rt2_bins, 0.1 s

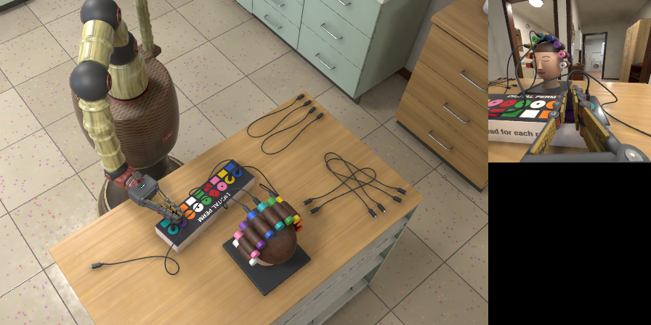R 497 -288 930, 100 -5 -3, -4 -100 2, 12. Base. Camera 1104 -831 2437, -30 46 -83, 82 58 2

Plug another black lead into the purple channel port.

0 128 128 128 128 128 128 203 128 128 128
